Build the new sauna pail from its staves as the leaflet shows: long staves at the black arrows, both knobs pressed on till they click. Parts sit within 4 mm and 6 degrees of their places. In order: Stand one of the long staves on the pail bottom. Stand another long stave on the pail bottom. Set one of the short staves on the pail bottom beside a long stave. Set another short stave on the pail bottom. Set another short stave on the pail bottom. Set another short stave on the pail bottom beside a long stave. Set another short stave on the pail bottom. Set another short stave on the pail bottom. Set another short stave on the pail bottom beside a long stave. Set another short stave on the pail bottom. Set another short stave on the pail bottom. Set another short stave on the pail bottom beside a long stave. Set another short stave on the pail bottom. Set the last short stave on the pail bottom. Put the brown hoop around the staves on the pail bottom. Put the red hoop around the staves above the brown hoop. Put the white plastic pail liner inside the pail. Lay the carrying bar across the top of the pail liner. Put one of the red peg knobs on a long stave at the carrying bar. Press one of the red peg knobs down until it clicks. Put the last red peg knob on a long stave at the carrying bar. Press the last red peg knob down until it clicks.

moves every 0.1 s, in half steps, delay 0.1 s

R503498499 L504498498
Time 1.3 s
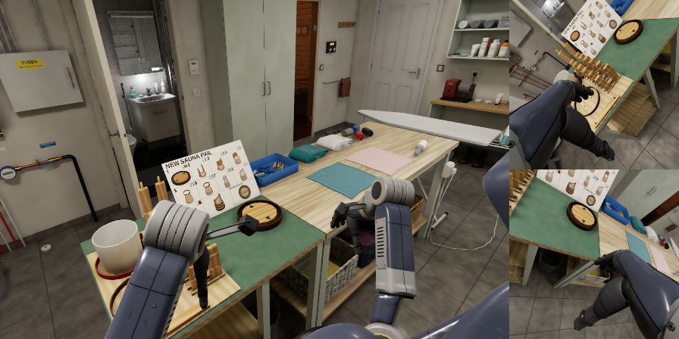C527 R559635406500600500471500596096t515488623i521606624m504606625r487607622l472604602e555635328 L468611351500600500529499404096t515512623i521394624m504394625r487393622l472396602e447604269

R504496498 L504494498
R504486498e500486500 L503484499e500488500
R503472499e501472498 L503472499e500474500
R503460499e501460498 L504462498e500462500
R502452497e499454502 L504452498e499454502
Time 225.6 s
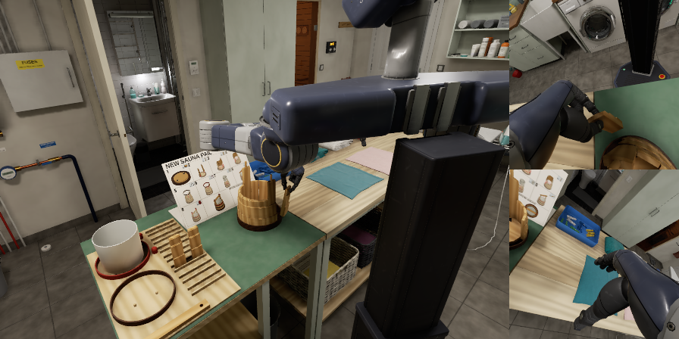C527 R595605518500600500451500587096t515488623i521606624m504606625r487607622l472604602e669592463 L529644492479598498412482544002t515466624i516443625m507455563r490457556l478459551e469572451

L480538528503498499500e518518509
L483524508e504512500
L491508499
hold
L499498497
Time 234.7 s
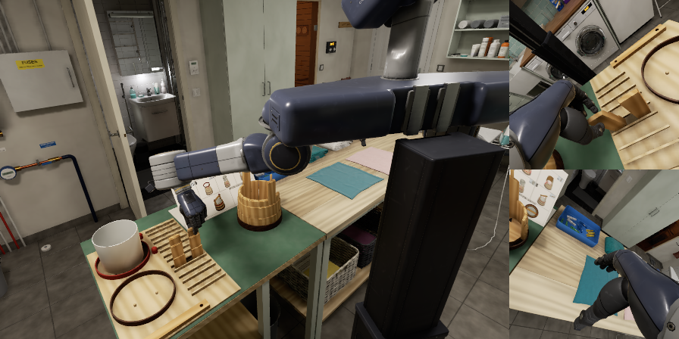C527 R595605518500600500451500587096t515488623i521606624m504606625r487607622l472604602e668592464 L439658450501600500437501577009t515471624i515437626m506457574r490460566l479461560e445578407

Li501506500
Lt500497500i501506500
Lt500497500i500506500
Lt500501500i500503499
Lt501496499i501505498m500500499r500500499l500500499
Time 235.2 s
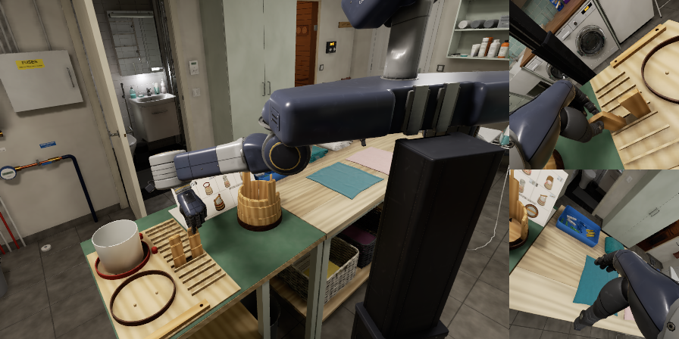C527 R595605518500600500451500587096t515488623i521606624m504606625r487607622l472604602e668592464 L439658450501600500437501577003t515468624i516443626m506457574r490460566l479461560e445578407

Lt501491497i502508496m500500497r500500497l500500497
Li501507497l501500497
Lt501490498i501507498m500500497r500500497
Li501508498m500500497r500500497l501499497
Lt500492498m500500497
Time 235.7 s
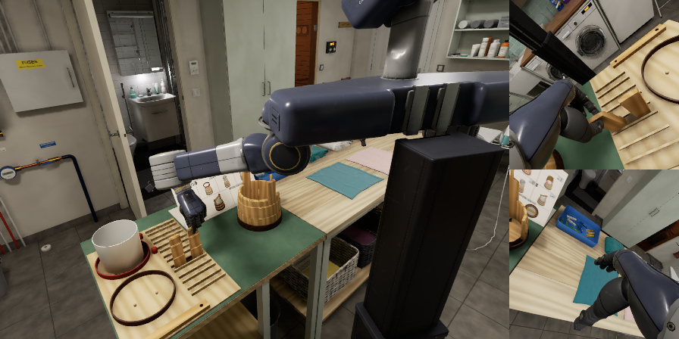C527 R595605518500600500451500587096t515488623i521606624m504606625r487607622l472604602e668592464 L439659450501600500437501577002t515467624i516444625m506457571r490460563l479461557e445578407

Li501509497m500500497r500500497
Lm500500497r500500497l500500498
L503500499
Lm500500497r500499497l500500498
L506500499
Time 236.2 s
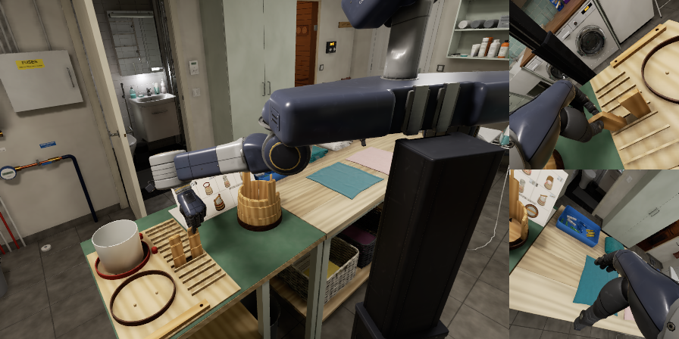C527 R595605518500600500451500587096t515488623i521606624m504606625r487607622l472604602e668592464 L439659450501600500437501577002t515467624i516444626m506456566r491460559l479460553e445578407

hold
Lm500499498r499499499l500499499
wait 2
L501476498501502503500i501508497r500498499l500499499
L499450497e492468495
L499422497e490454489
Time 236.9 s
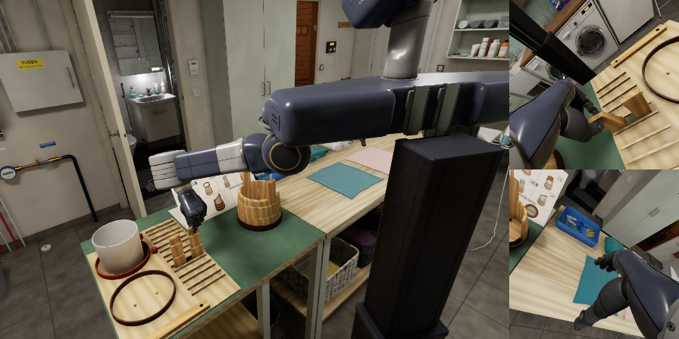C527 R595605518500600500451500587096t515488623i521606624m504606625r487607622l472604602e668592464 L439657450500600500437500578002t515467624i516445626m506455563r490458556l478459551e444577406

L502404497e491450485
L502394497e492436490
L503392499e495426497
L510396511500496500500e501422510
L521406527500492500500e507430519
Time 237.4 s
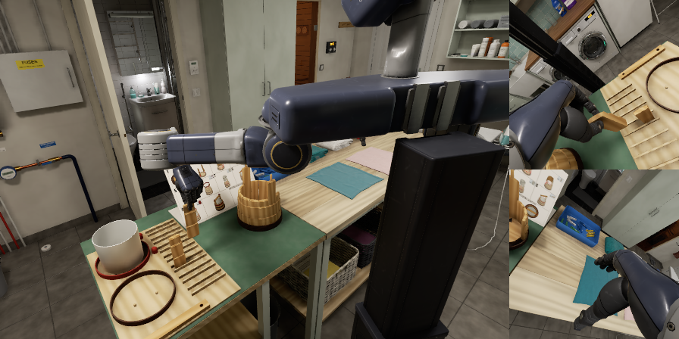C527 R595605518500600500451500587096t515488623i521606624m504606625r487607622l472604602e669591463 L439631450499600500437499578002t515467624i516445625m506455563r490457556l478458551e442560403

L537430550502488501500e509458539
L551456573503482502500e511484547
L556478583503478502500e513500562
L559492587503478502500e516508565
L561496586505478503500e519508564
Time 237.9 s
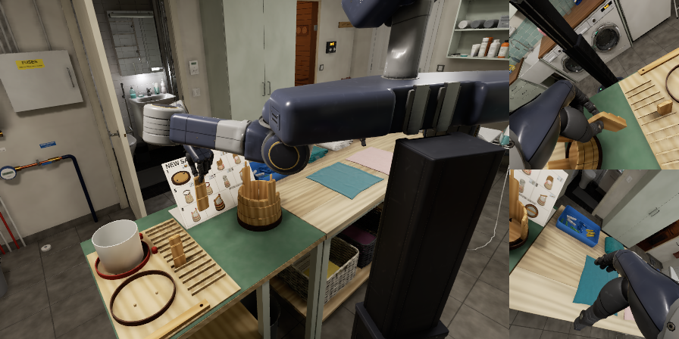C527 R595605518500600500451500587096t515488623i521606624m504606625r487607622l472604602e668592464 L449614466497600502427497568002t515467624i516445625m506455563r490457556l478458551e445550413

L564496583504478505500t501491497e522510566
L567496578504478505500e524508563
L572496577505476503500e526506559
L579496569505476503500e527504555
L585496561504476505500e527502548
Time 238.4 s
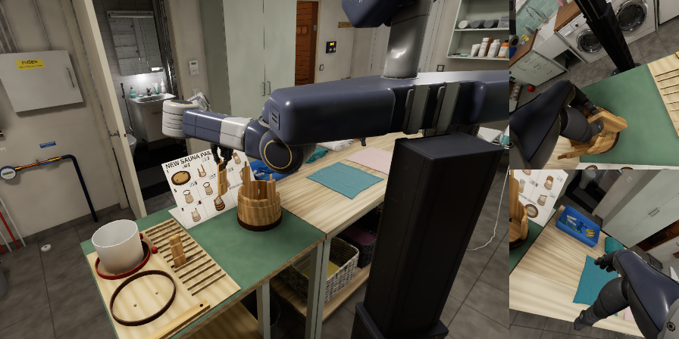C527 R595605518500600500451500587096t515488623i521606624m504606625r487607622l472604602e669592463 L465614487493600503415492553002t515467624i516444625m506455563r490457556l478458551e451552430

L589496554504476505500
L596496547502478504500
L600496537502478504500
L601494531504478505500e526496533
L604496523502478504500e529488533
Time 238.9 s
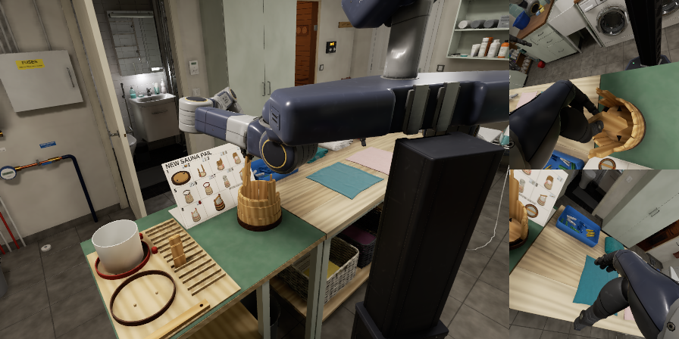C527 R595605518500600500451500587096t515488623i521606624m504606625r487607622l472604602e669592463 L490613504488599503406488532002t515467624i516444625m506455563r490457556l478458551e458553441

L605496517502478504500e532486535
L605496517502478504500e535490534
L603500518502478504500e540492537
L595516515502480504500e542502538
L580536513501482503500e540512535
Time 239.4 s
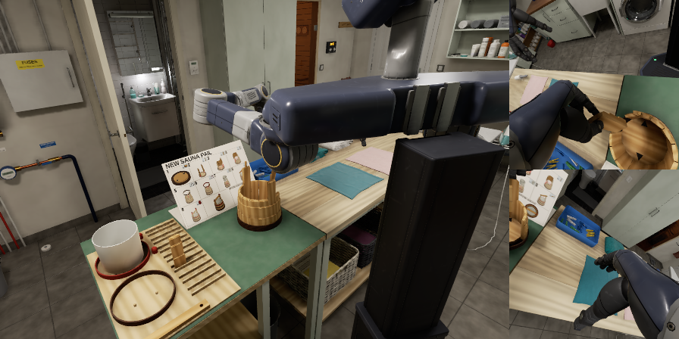C527 R595605518500600500451500587096t515488623i521606624m504606625r487607622l472604602e669592463 L522613511482598501402482509002t515467624i516444625m506455563r490457556l478458551e467549450

L550560508502488501500e527524524
L517578503502494501500
L496584500
L483584497e500548504
L481584497e502548501
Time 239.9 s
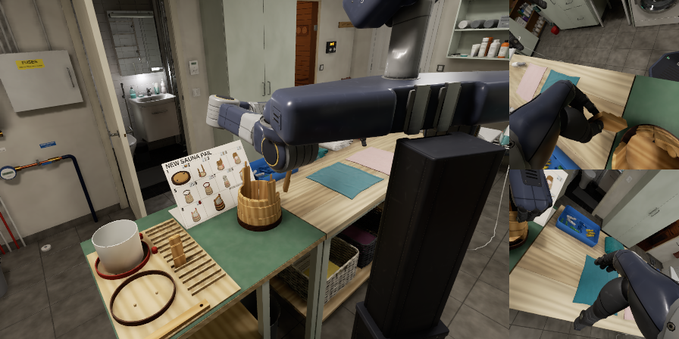C527 R595605518500600500451500587096t515488623i521606624m504606625r487607622l472604602e669592463 L533630513480598499402480500002t515467624i516444625m506455563r490457556l478458551e474557456

L482580495e501552498
L486570496e504544498
L489554498e507532500
L495530497
hold
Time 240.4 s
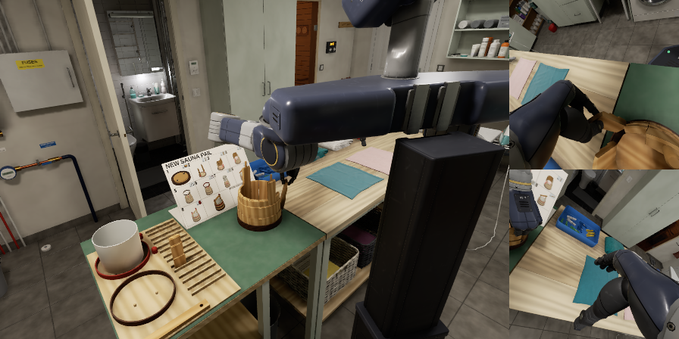C527 R595605518500600500451500587096t515488623i521606624m504606625r487607622l472604602e669592463 L529651513481598499402481500002t515467624i516444625m506455563r490457556l478458551e474569456

hold
Lt502492498i501507498
hold
hold
L498496496
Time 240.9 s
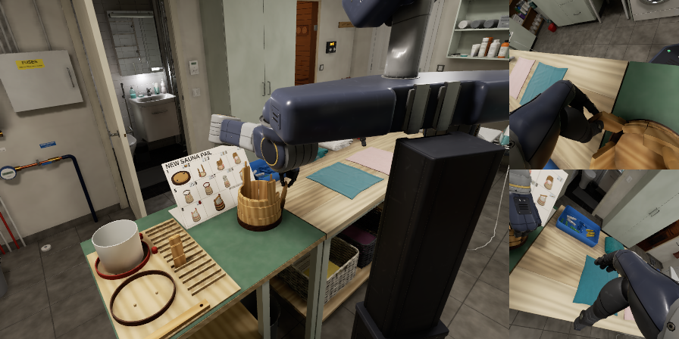C527 R595605518500600500451500587096t515488623i521606624m504606625r487607622l472604602e669592463 L529652513481598500402481500002t515466624i516444626m506455563r490457556l478458551e474570456

L496496495
hold
hold
hold
L493498496502498494500
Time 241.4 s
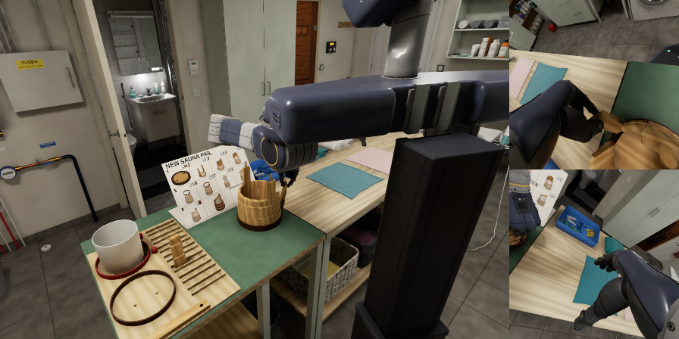C527 R595605518500600500451500587096t515488623i521606624m504606625r487607622l472604602e669592463 L528652513481598500402481500002t516466624i516444626m506455563r490457556l478458551e474569455

L484498495502498489500
L481500493
L484504492499500497500
L490506494
L496506495
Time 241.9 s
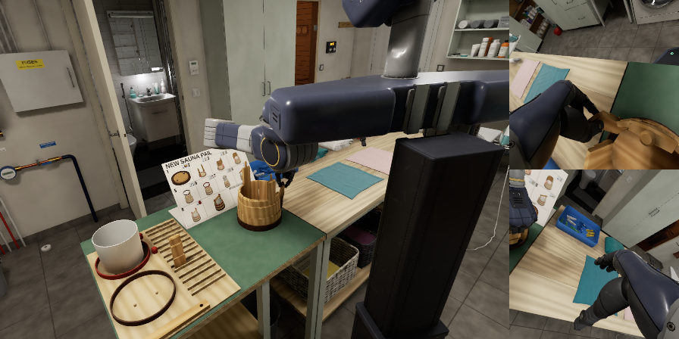C527 R595605518500600500451500587096t515488623i521606624m504606625r487607622l472604602e669592463 L525652512486599500401486499002t516466624i516444626m506455563r490457556l478458551e470572452

L499504497
L502504497
L505502496
L508502495t500492498i501509497
L510502495
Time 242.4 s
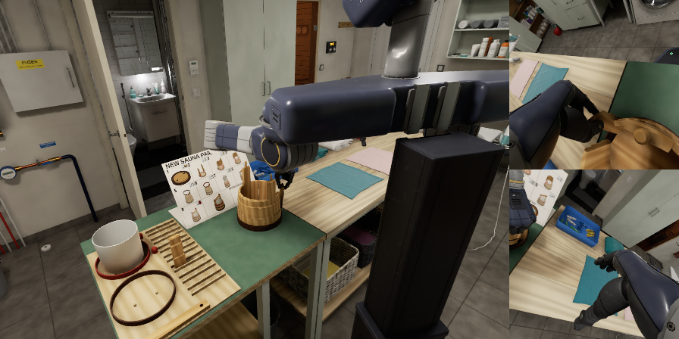C527 R595605518500600500451500587096t515488623i521606624m504606625r487607622l472604602e669592463 L525654512486599500401486499002t516466624i516444626m506455563r490457556l478458551e470573452

L512502496
L502502497500500496500
L489502498501500491500
L478502498501500487500e489516488
L473502497501500484500
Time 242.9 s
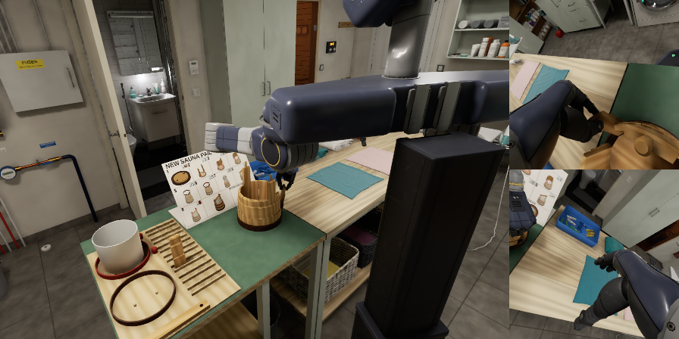C527 R595605518500600500451500587096t515488623i521606624m504606625r487607622l472604602e669592463 L526655512489599500401489499002t515466624i516444626m506455563r490457556l478458551e470575452

L471504498500500481500
L472504496501500479500
L483504497501500487500
L495500497
hold
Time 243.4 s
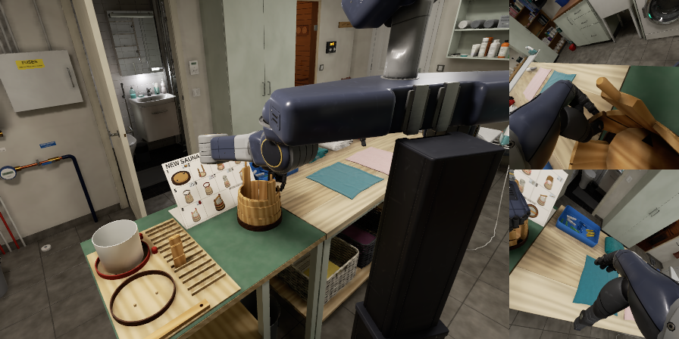C527 R595605518500600500451500587096t515488623i521606624m504606625r487607622l472604602e669592463 L520656511505600500400505499002t515466624i516444626m506455563r490457556l478458551e466581446

L501498498499500502500
hold
hold
L498502496499498497500
L498504496
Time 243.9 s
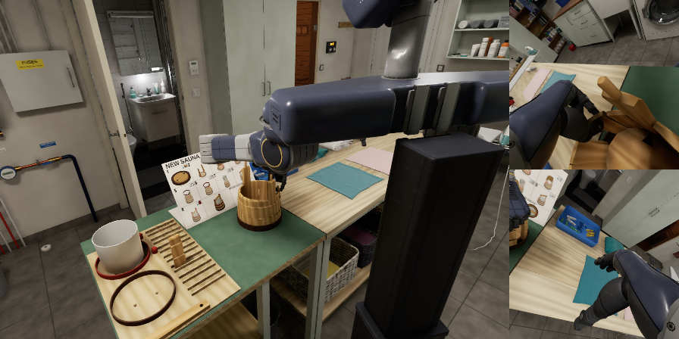C527 R595605518500600500451500587096t515488623i521606624m504606625r487607622l472604602e669592463 L520656512504600500400504499002t515466624i516444626m506455563r490457556l478458551e467581447

L498506496
L499508497501498498500t501494498i501506498
Lt500498499i500502499
L499500497500500500500t500501500i500499500
Lt500502500i500498500
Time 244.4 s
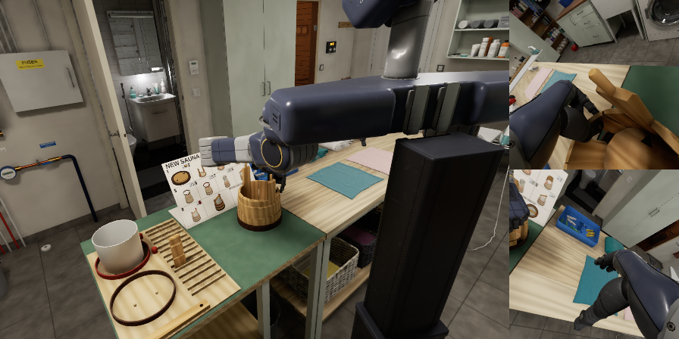C527 R595605518500600500451500587096t515488623i521606624m504606625r487607622l472604602e669592463 L520658511506600500400506497002t515467624i516444626m506455563r490457556l478458551e467583446

Lt500503500i500497500
Lt500504500i499496500
Lt500507500i499490500m500500502r500502504l500501503
Lt500504501i499492500m500501507r500501504
Lt500502500m500501505r500502507l501502506
Lm500502505l500501503
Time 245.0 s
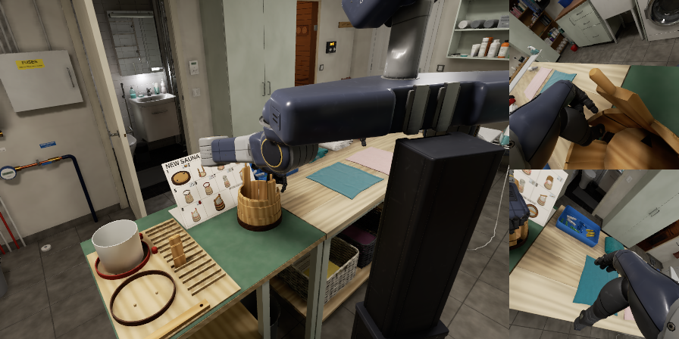C527 R595605518500600500451500587096t515488623i521606624m504606625r487607622l472604602e669592463 L520658511506600500400506497014t515474624i515434626m506456565r490458559l478459553e467583446

L500496496m500501504r500500504
L499482497r500500502l500500502
L495462497r500500502e492476502
L480446494500504500500m500500502e484466495
L460438491500508500500m500499502r500500502l500500502e483466494
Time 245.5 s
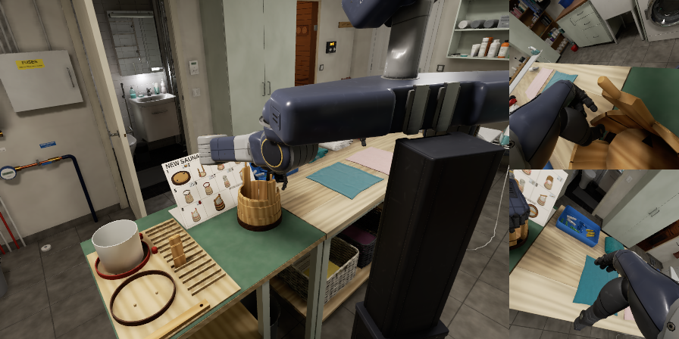C527 R595605518500600500451500587096t515488623i521606624m504606625r487607622l472604602e669592463 L519655511506600500400506497014t515474624i515432626m506458572r490459564l478461557e465580446

L432450488500512500500e481472488
L409468483499516502500e486482489
L398484478499520502500l501500501e490488489
L397490472501522503500
L399492465501522503500r500501500
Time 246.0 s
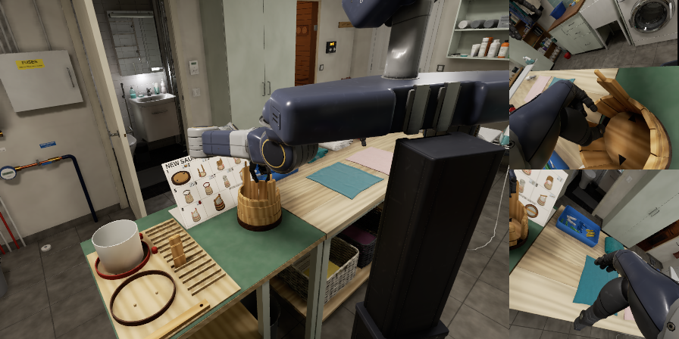C527 R595605518500600500451500587096t515488623i521606624m504606625r487607622l472604602e669592463 L499643508505600499401505510014t515474624i515432626m507457574r490459566l478461559e460573442

L406492454499522502500
L413492443498522503500e483486478
L421492431500524504500e476482471
L430492420501524503500e470484455
L440492412501522503500e466486445
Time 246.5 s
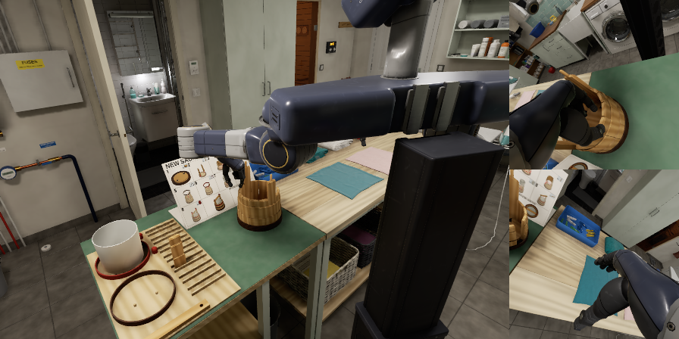C527 R595605518500600500451500587096t515488623i521606624m504606625r487607622l472604602e669592463 L473641495503600499405503532014t515474624i515432626m507457574r490460566l479461560e454571435

L448492406501522503500e467484436
L458492402501522503500e470484431
L466496400499520502500e475486427
L472500406499518502500e481488433
L478508427500514500500e488494448
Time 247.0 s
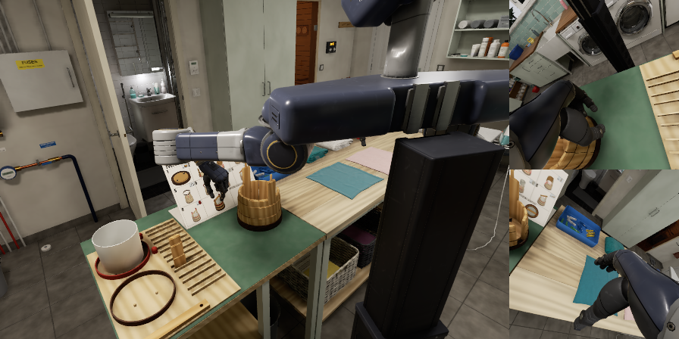C527 R595605518500600500451500587096t515488623i521606624m504606625r487607622l472604602e669592463 L459639469501600500414501551014t515474624i515432626m507457574r490460566l479461560e444566414

L484516450500510500500
L494512475
hold
hold
hold
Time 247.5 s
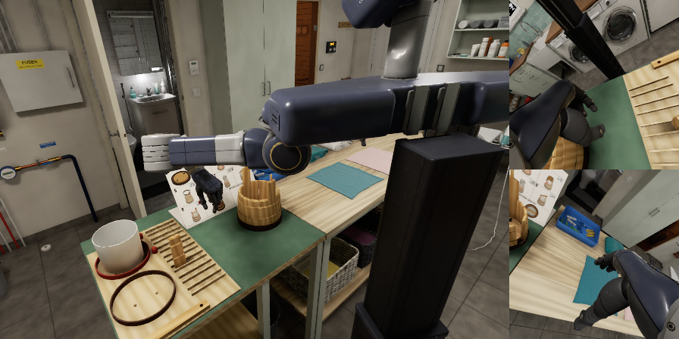C527 R595605518500600500451500587096t515488623i521606624m504606625r487607622l472604602e668592464 L455642457500600500418500557014t515474624i515432626m507457574r490460566l479461560e443566405

L502500497
hold
L502500497
L502500497
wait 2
B499501500
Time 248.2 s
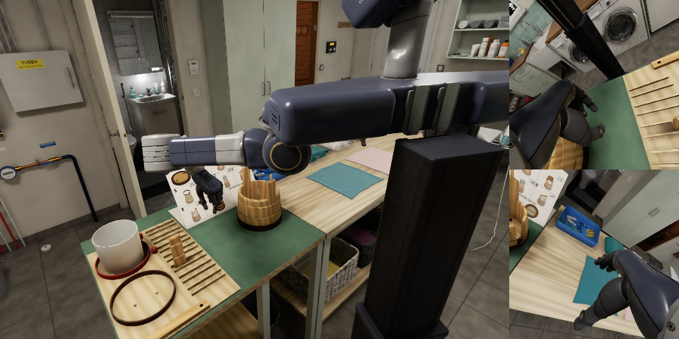C527 R595605518500600500451500587096t515488623i521606624m504606625r487607622l472604602e668592464 L455642457500600500418500557014t515474624i515432626m507457574r490460566l479461560e442566405

B496509495
B490522486
B485531480
B484530481
B489520488
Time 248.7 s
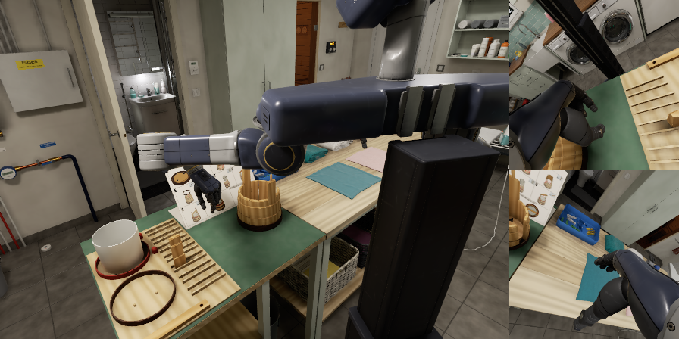C527 R595605515500600499454500589096t515488623i521606624m504606625r487607622l472604602e664592454 L453642457500600500420500560014t515474624i515432626m507457574r490460566l479461560e436566404

hold
hold
hold
hold
L495500492
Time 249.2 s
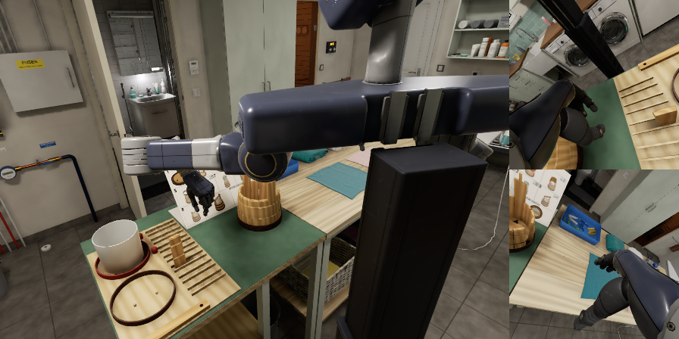C527 R592605508500600500456500590096t515488623i521606624m504606625r487607622l472604602e661592448 L448642455500600500422500562014t515474624i515432626m507457574r490460566l479461560e432566404

hold
hold
hold
hold
hold
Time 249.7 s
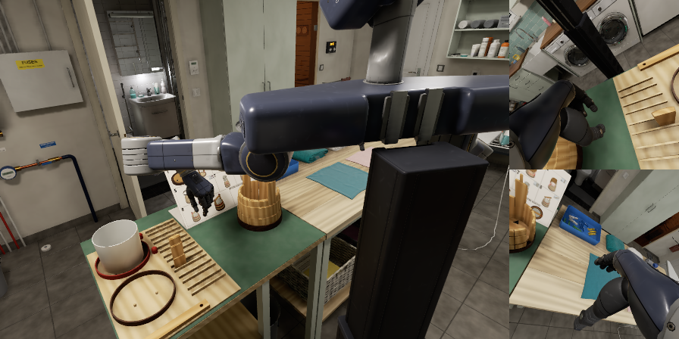C527 R590604507500600500456500590096t515488623i521606624m504606625r487607622l472604602e661592449 L447642454501600500421500562014t515474624i515432626m507457574r490460566l479461560e432566403

L490490489500504500500
L468488472500508500500
R498496492 L447500457502514501500
L433516448500518500500e498494485
L432526447499520502500
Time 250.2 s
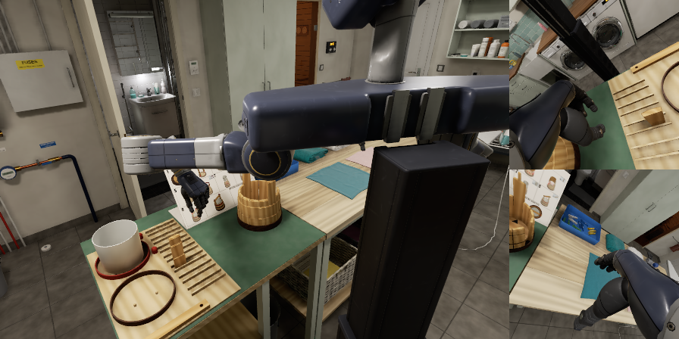C527 R591605508500600500456500590096t515488623i521606624m504606625r487607622l472604602e661592449 L443641452500600500424500565014t515474624i515432626m507457574r490460566l479461560e432565400

L439530454499518502500
L458532466499514502500
L473528478499510502500
L489516488
hold
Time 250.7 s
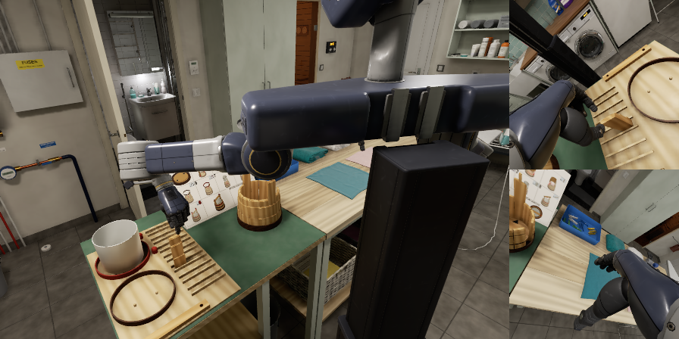C527 R591605508500600500456500590096t515488623i521606624m504606625r487607622l472604602e661592448 L426650440500600500436500577014t515474624i515432626m507457574r490460566l479461560e431567398

hold
hold
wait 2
L503498499
L503498502
hold
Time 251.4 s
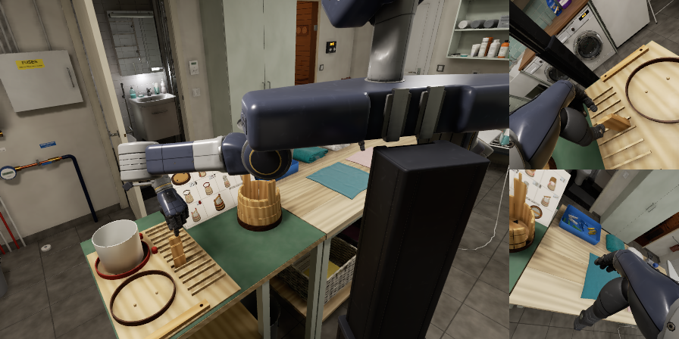C527 R591605508500600500456500590096t515488623i521606624m504606625r487607622l472604602e661592448 L426650439500600499436500577014t515474624i515432626m507457574r490460566l479461560e431568398

hold
L502498497
hold
L500506496
L498522492501500498500
L496534491
L499536494e504518509
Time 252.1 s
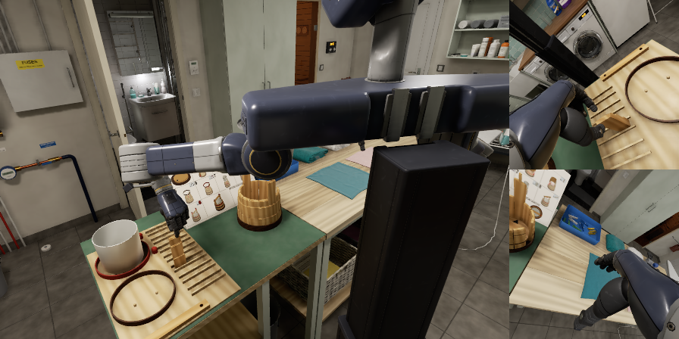C527 R591605508500600500456500590096t515488623i521606624m504606625r487607622l472604602e661592448 L426653439500600500437500577014t515474624i515432626m507457574r490460566l479461560e432569398

L501526498e504510509
L503510499e502504504
hold
hold
Lt500496501i500507500
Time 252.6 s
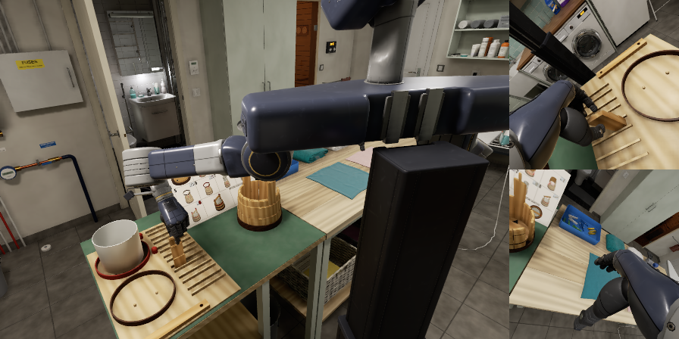C527 R591605508500600500456500590096t515488623i521606624m504606625r487607622l472604602e661592449 L425659439500600500437500577014t515474624i515432626m507457574r490460566l479461560e432572399

hold
Lt500496500i500507499
Lt500494500i501507500
Lt500494500i501506500
Lt500495500i501505500
